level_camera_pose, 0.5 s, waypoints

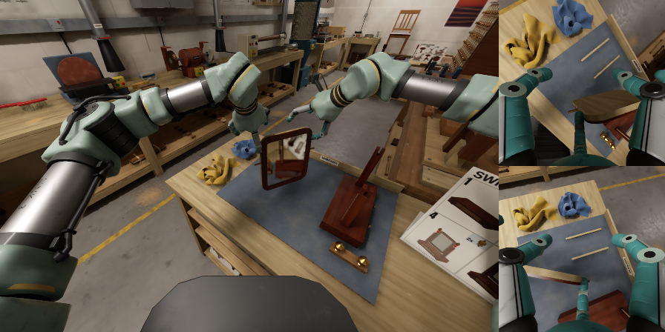R 193 290 562, -32 76 57, 95 28 17, 100, tips 0 -58 147, 50 29 147, -49 32 146. L 15 305 501, 15 85 50, 66 -47 59, 99, tips 0 58 146, 50 -29 147, -47 -33 146. Base. Head 0 41. Camera 602, 0 66 75, 100 0 0
R548573390468576557595528517100t500500500i500500500m500500500 L504576375515585550566453559099t500500500i500500500m500500500 B500500500 E500500

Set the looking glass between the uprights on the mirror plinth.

R569567388457580543586523545099t500499500m489468496 L535573363528586543535449579099m487530496
